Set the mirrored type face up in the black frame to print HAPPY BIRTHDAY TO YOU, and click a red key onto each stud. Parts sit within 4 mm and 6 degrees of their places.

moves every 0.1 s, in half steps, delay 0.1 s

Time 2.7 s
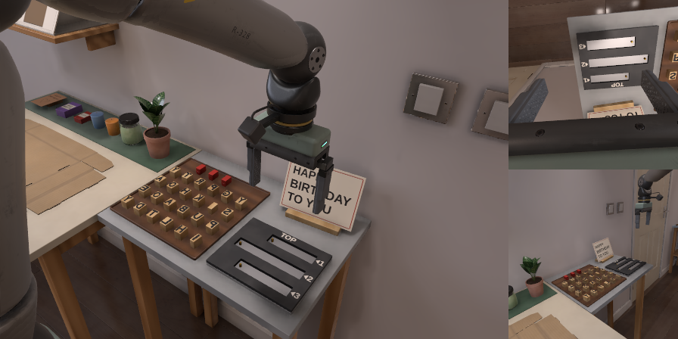C533 R511600378500600500419500559110e448509321

hold
B500505500
B500517500
B500532500
B500544501
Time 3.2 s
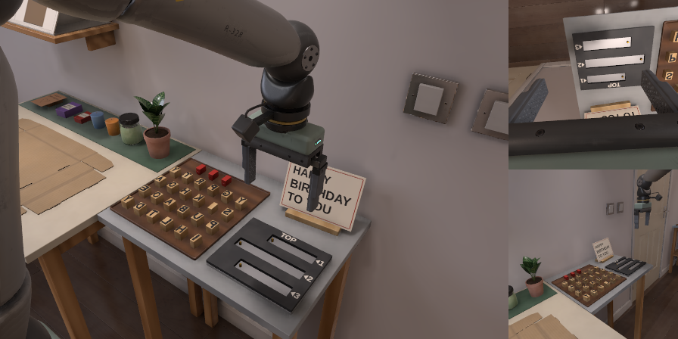C533 R505600382500600500419500559110e443509325

B500552501
B500554500
B500551500
B500542501
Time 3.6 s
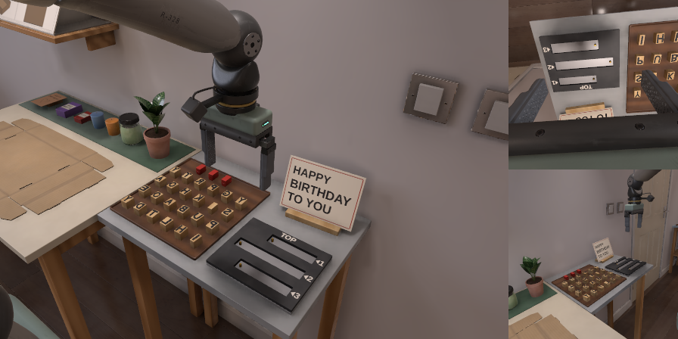C533 R486600396500600500419500559110e424509339

B500529501
B500513500
hold
hold
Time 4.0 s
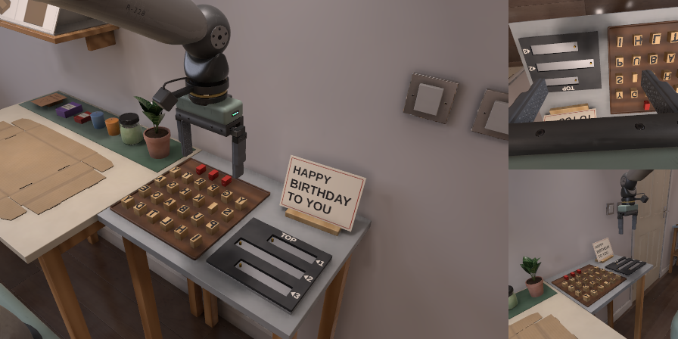C533 R480600401500600500419500559110e417509344

hold
hold
hold
R489512524500516500460
R478526547500532500460
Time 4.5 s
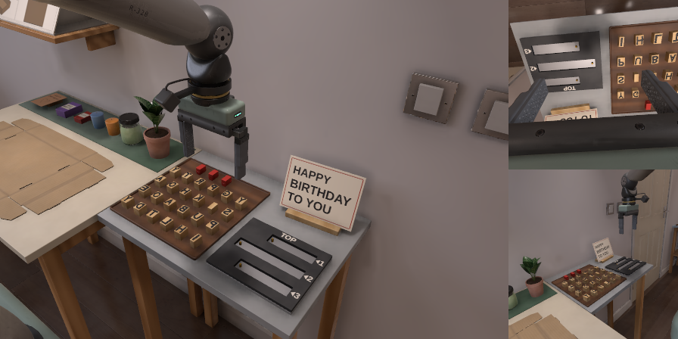C533 R480600400500600500419500559110e418509343

R475532557500536500460
R476528556500536500461
R475530554500536500500
R475532554500536500500
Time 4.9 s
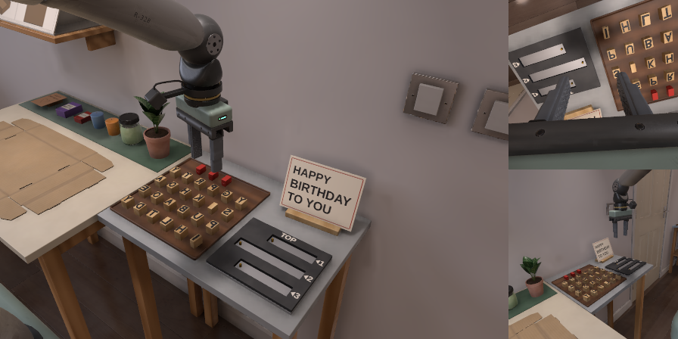C533 R474606413500600500440500580038e421511352

R477532553502536499500
R477532553500536500500
R477534553500536500500
R477534553502536499500
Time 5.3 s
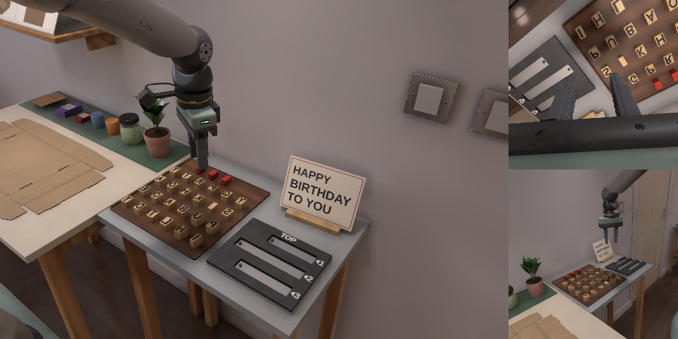C533 R469614425500600499464501593038e422515361

R476536551502536499500
R478536550501536502500
R479540549501536502500
R479540549500536500500
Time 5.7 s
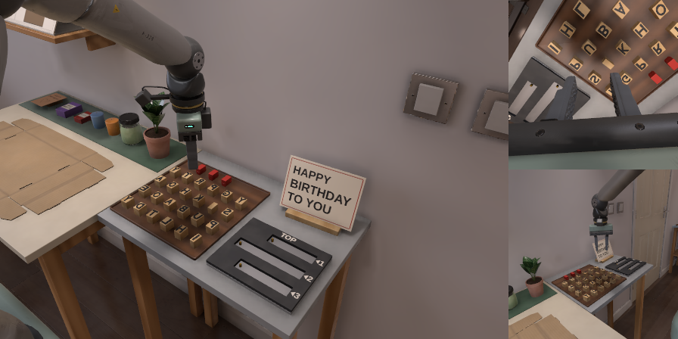C533 R464622437500600500491500600038e423519371

R478542547500536500500
R480544546502536499500
R480546544502536499500
R481548541500536500500
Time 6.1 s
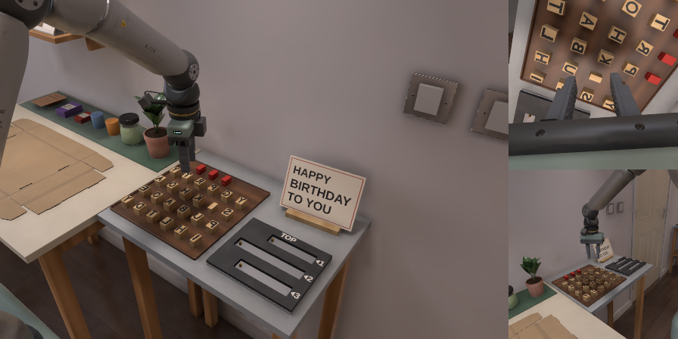C533 R459631447500600500519500598038e422525381

R483554537500536500500
R486556533502536499500
R490556525500536500500
R493554519500534500500
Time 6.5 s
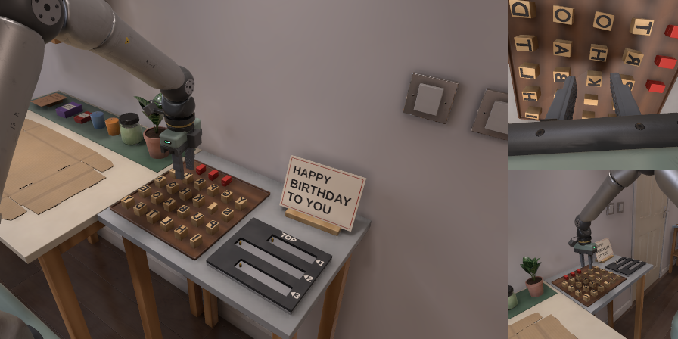C533 R456644455500600500546500589038e421533391

R497542509502524499500
R498526504502514499500
R499512498
R500504500
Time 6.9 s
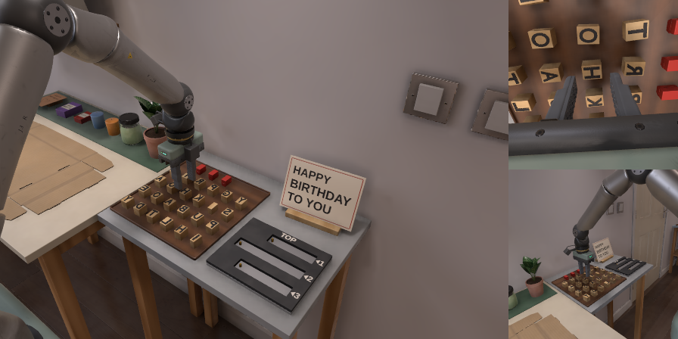C533 R455652457500600500560500580038e420537395

hold
hold
R498520501
R494538502
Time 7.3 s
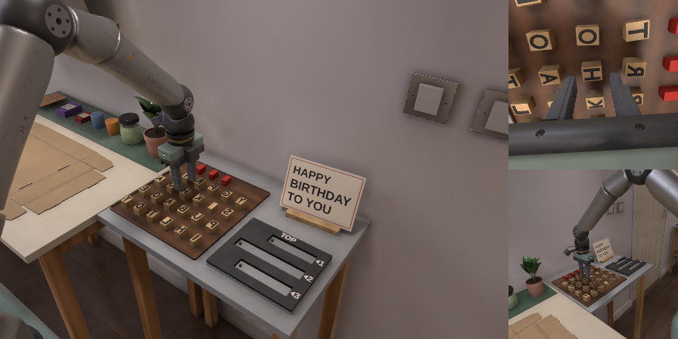C533 R455652457500600500560500580038e420537396

R496536500
R498522501
R500512500
hold
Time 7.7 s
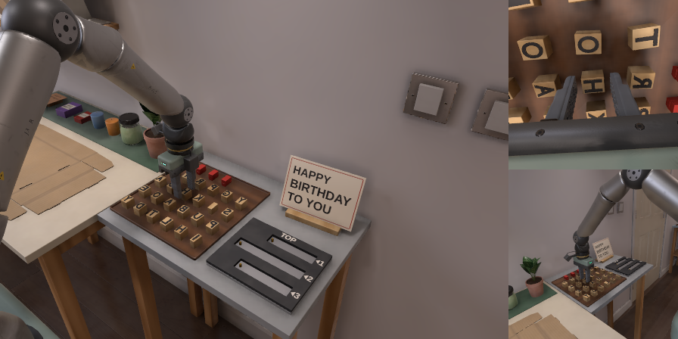C533 R454659457500600500560500580038e421540398

hold
R500498500498500501462
R500500500
hold
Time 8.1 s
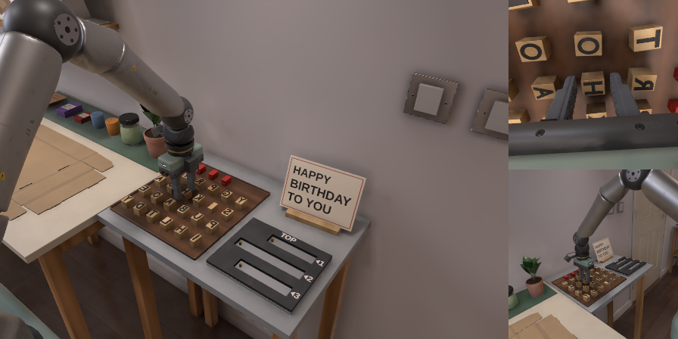C533 R454659457500600499560501580026e421540398

hold
R500498500
R500480500
R505460497
R522452483502500499500
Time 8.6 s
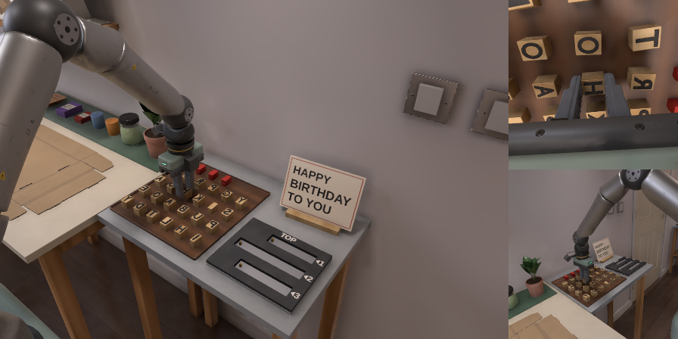C533 R454656457500600499560501580025e421538397

R543458467
R562472453502500499500
R576488444
R581496441502500499500
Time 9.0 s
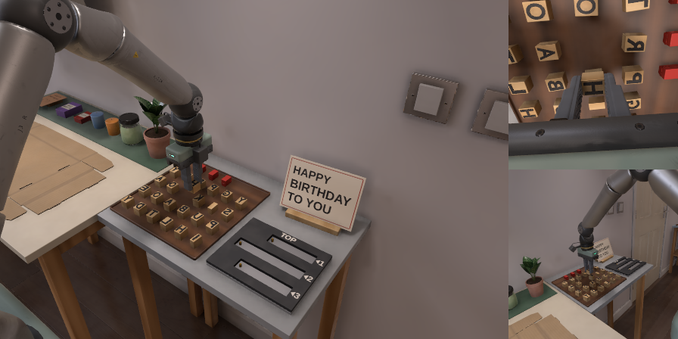C533 R465648449501600501560499580025e426533390

R581500441502500499500
R581500441502500499500
R581500441503500498500
R580500439
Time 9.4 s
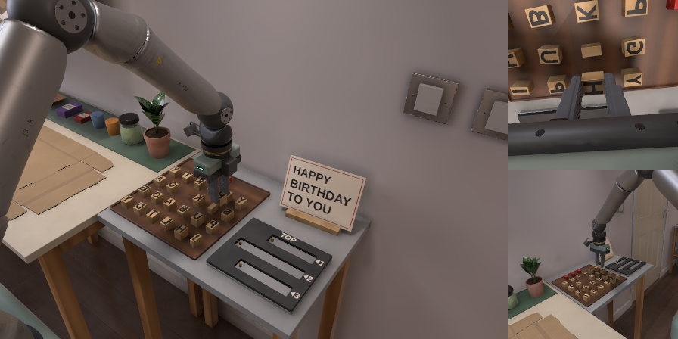C533 R483648436501600502560497580025e435532384

R578500440
R579500442501500497500
R581500441
R581500441502500499500
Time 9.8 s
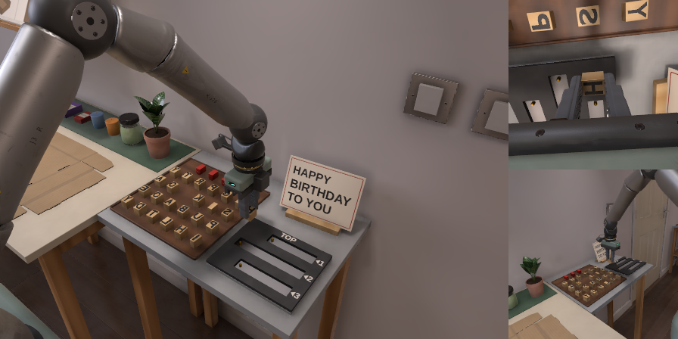C533 R501648422503600503559496580025e444533378

R581500441503500498500
R578502440
R577502443
R567506452502500499500
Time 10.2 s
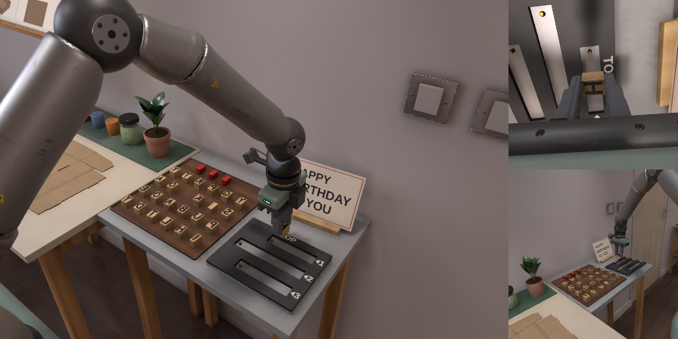C533 R519649409504600505559494580025e454535372

R552510462
R533512477
R516512487
R507506496501500497500
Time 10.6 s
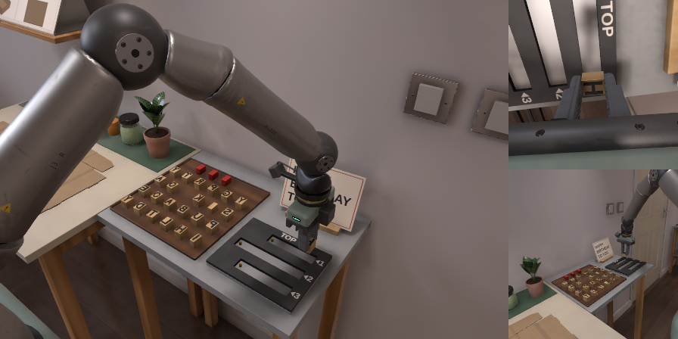C533 R529651402504600506559493580025e459538370

R502502499
hold
hold
R501514502501498502500
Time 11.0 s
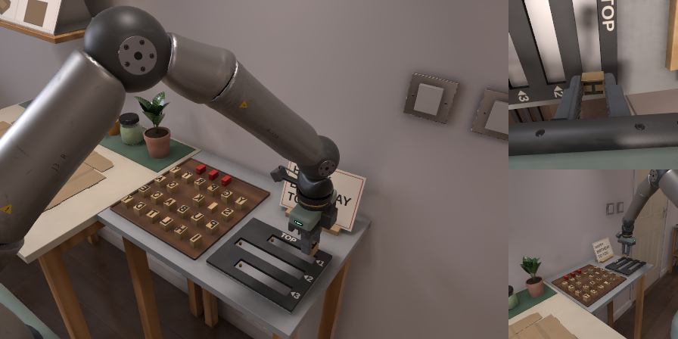C533 R529651401505600506559492580025e459538370

R502530503
R502530499
R500520496498500501500
R501514497493500504500
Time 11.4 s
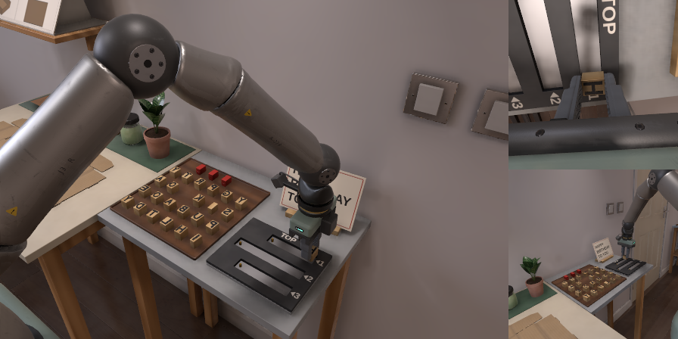C533 R529656401504600506559492581025e462541371

R503510501487500509513
R501506502490500507500
hold
hold
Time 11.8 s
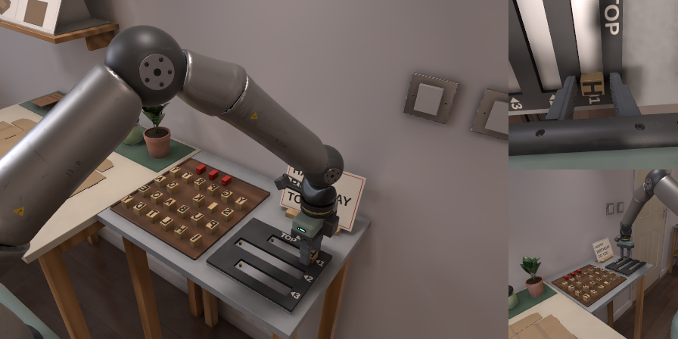C533 R530658402500600500559500581038e463545374

R500498500
R500484500
R497468502
R476464518
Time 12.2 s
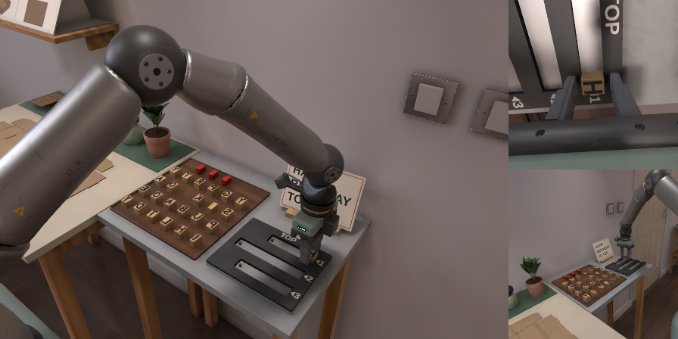C533 R530656401500600500559500581038e462543373

R450468537
R431480552
R423492557
R419498559e460482519
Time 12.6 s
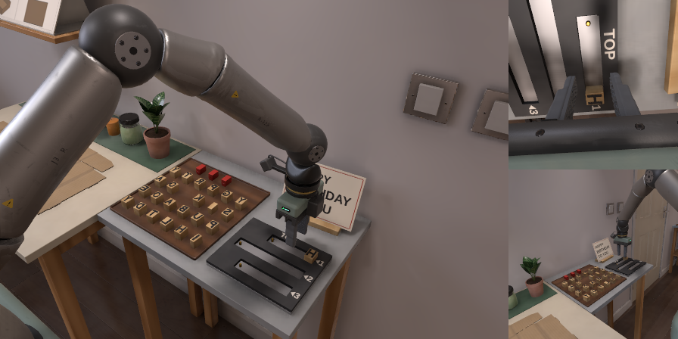C533 R518650410500600500559500581038e452537377

R418500560
R419500559500498500500
R419502559
R419500559
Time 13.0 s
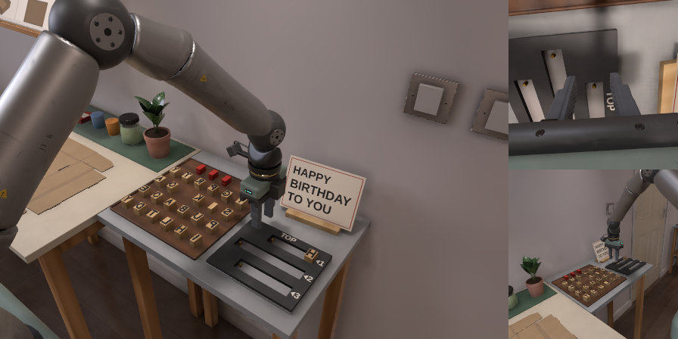C533 R500650423500600500558500581038e442534382

R419498562
R419500559
R419502559
R419500559
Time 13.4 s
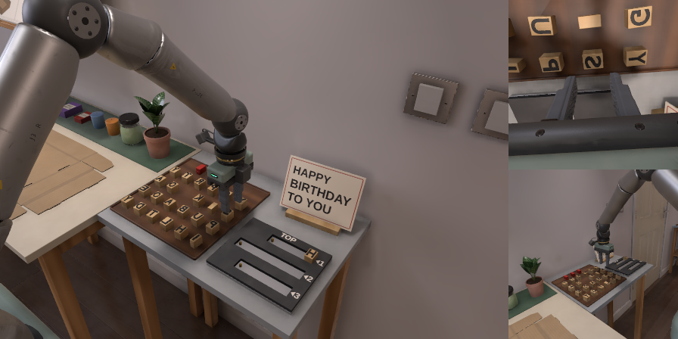C533 R482650437500600500558500581038e433533387

R419500559
R419500559
R419500559
R420500561
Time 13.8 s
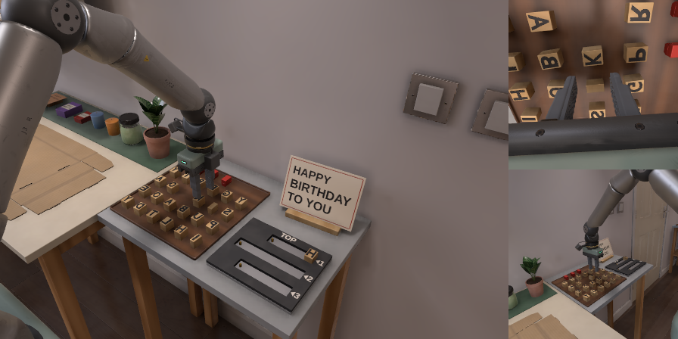C533 R463650450500600500558500581038e423535392

R420500561
R418502560
R420504556500498500500
R434508550
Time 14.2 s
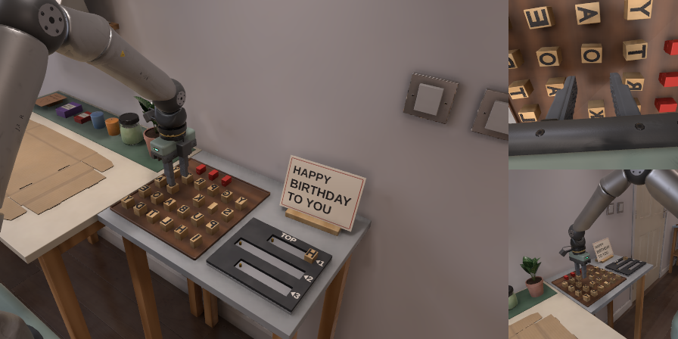C533 R445650464500600500558500582038e414538398

R450512537
R469514522
R484514513
R494508506
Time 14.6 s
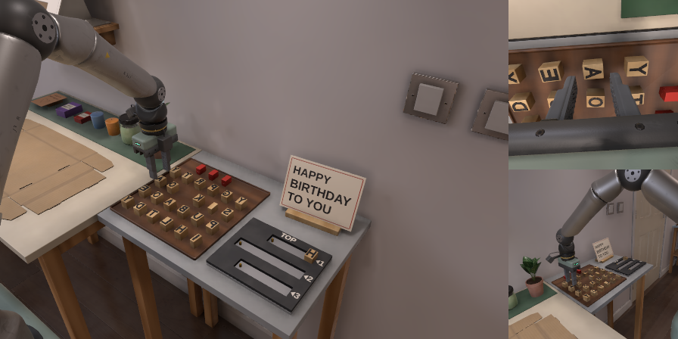C533 R436653471500600500557500582038e410542402

hold
hold
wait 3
R502500499
hold
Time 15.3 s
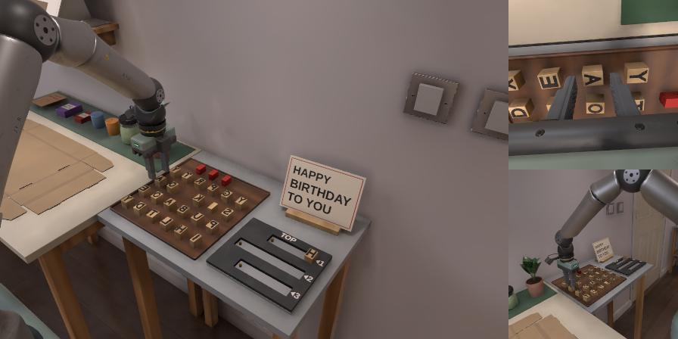C533 R435654471500600500557500582038e410542402

hold
hold
R500512500
R500526500
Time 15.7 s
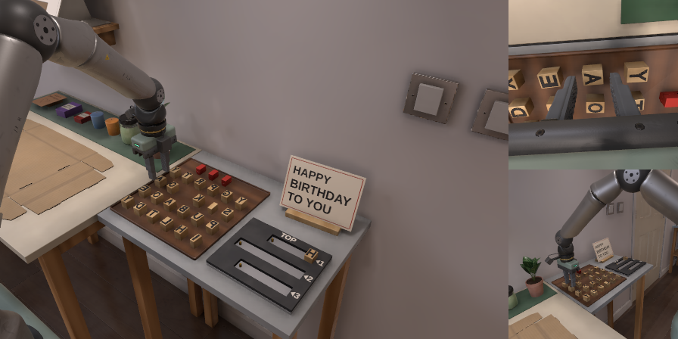C533 R435655471500600500557500582038e410543402

R500528500
R500520500
R500510500
R500504500
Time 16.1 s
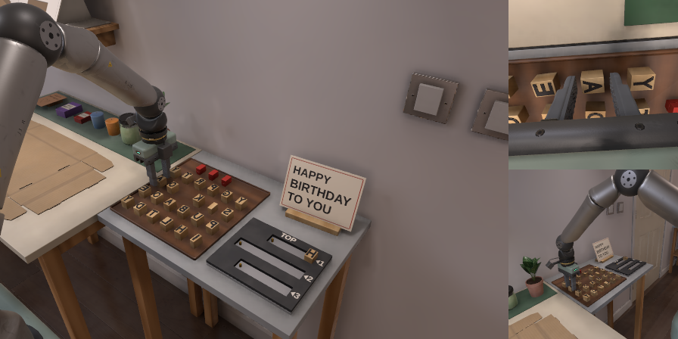C533 R436659471500600500557500582038e411545404

hold
R499500498500500500462
hold
hold
hold
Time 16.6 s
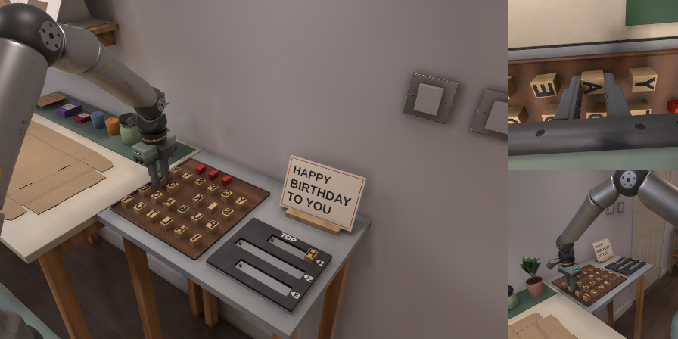C533 R435659471500600500557500582025e411545404

R501488502
R501468502
R511456491
R531454475
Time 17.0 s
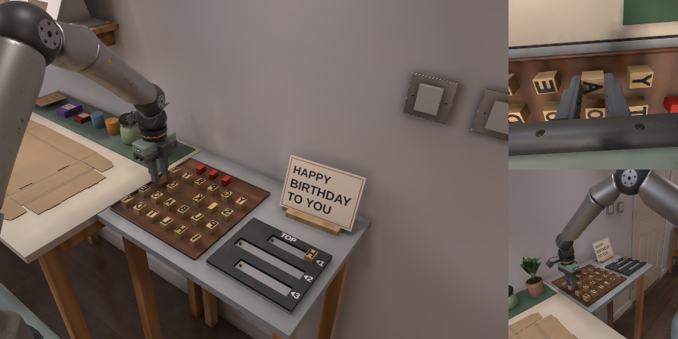C533 R436655471500600500557500582025e410542401

R557464459502500499500
R577480446
R586492437
R587498436502500499500
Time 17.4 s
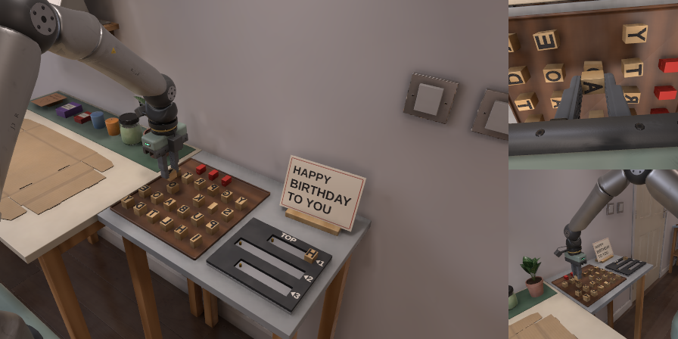C533 R449648461501600501557499582025e417535394

R586500435
R587500436
R586502437502502499500e550490470
R586500437
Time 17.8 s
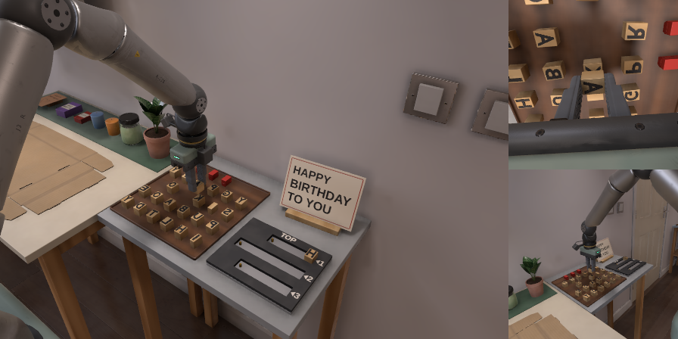C533 R469648446501600502557498582025e428532388

R589498435502500499500
R586500437502500499500
R586500437
R587500436501500497500
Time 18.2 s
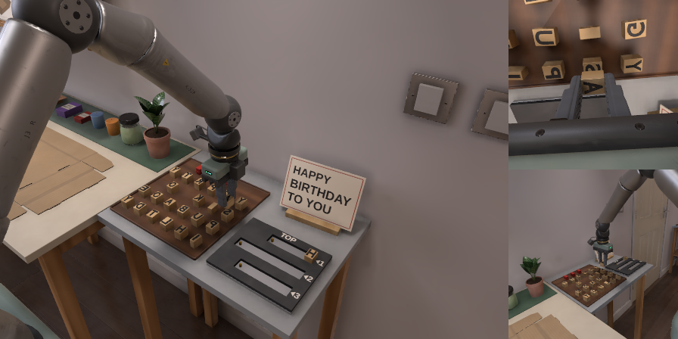C533 R488648432502600504558496581025e438531382

R587502436
R586500435502502499500
R587500436503502498500
R586502437
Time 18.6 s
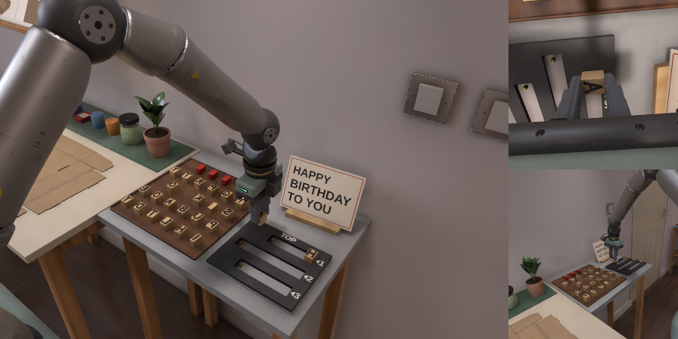C533 R505648420503600504558495581025e446533377

R576506444502500499500
R562508455502500499500
R543510470
R524512482
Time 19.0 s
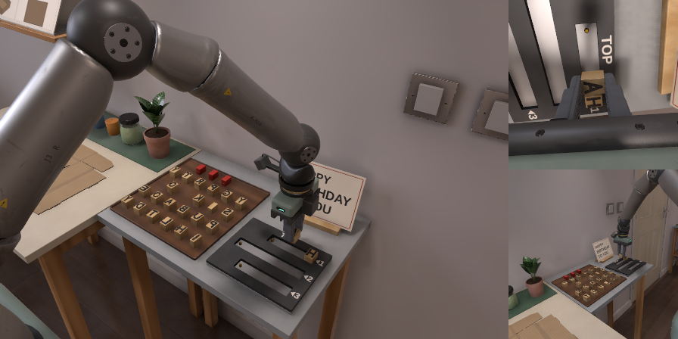C533 R523650406504600506558493581025e457537371

R511508491
R503504498
R500502500
hold
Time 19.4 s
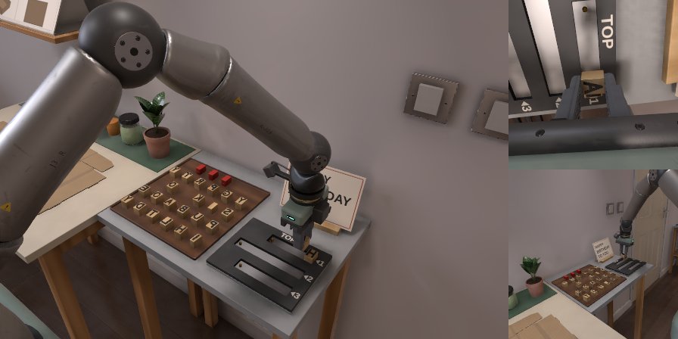C533 R526651405504600506558493581025e458538371

hold
R502516499
R502530496502500499500
R502528496
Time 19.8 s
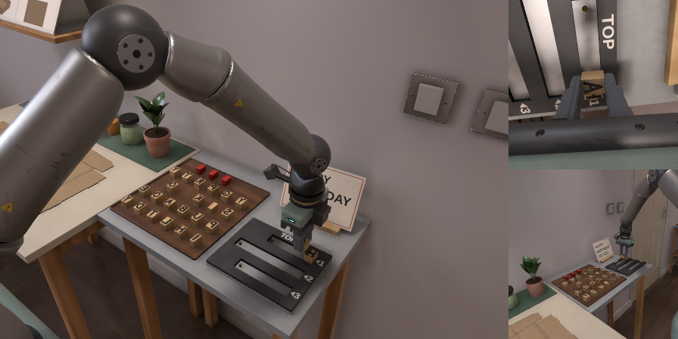C533 R526654404504600506558493581025e458538371

R500518496500500500500
R501514497492500505500
R503512501487500509513
R501508502490500507500
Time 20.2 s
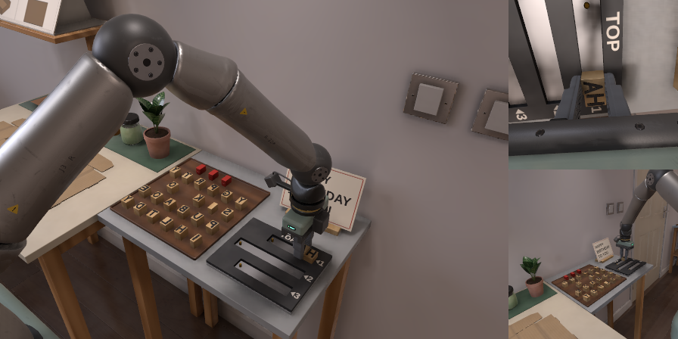C533 R526658404501600501559498581026e461543374

hold
hold
R500498500
R500482500
R496468500
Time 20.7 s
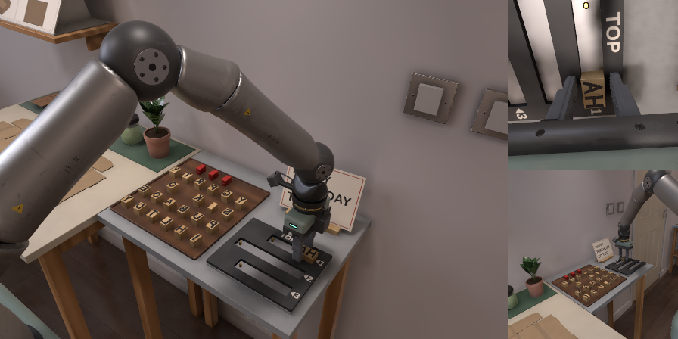C533 R526658404500600500558500581038e461543375

R472464511
R446470523
R427480531500502500500
R421492532
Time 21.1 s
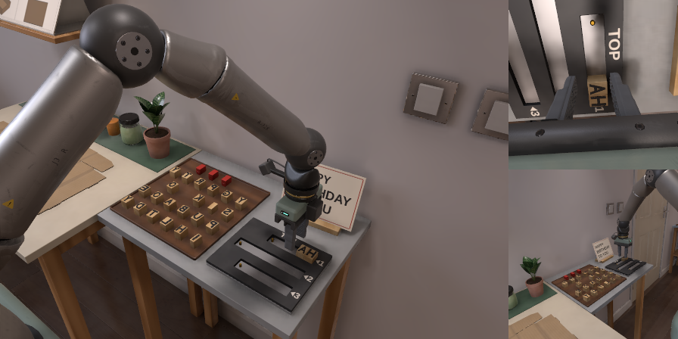C533 R518651407500600500559500581038e452536375

R417498534
R417500534
R419500533
R419500533
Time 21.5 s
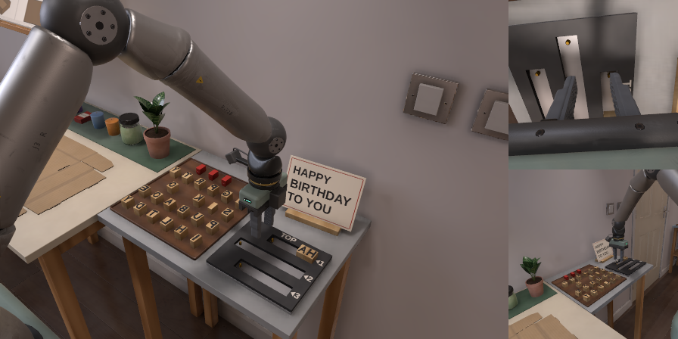C533 R499650415500600500559500581038e442531377

R417502534
R421504532500502500500
R432508527
R443512522
